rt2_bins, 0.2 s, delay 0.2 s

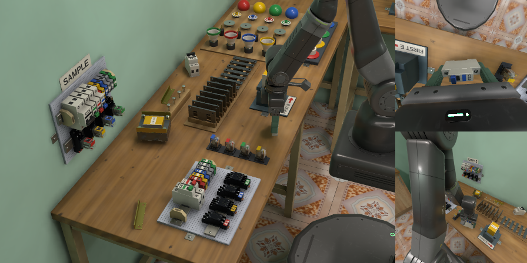R 373 38 52, 0 0 -100, -32 95 0, 79. Base. Camera 48 1303 1058, 33 -70 -63, -92 -40 -3

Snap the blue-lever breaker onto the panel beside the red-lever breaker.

0 134 144 163 128 127 105 94 128 128 128
